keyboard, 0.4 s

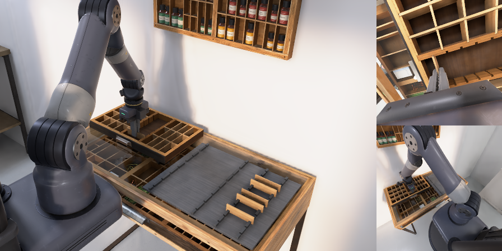R -184 744 1192, 0 100 0, 60 0 80, 3. Base. Camera 780, 1 51 86, 100 -3 0

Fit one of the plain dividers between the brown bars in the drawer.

> f12 x3
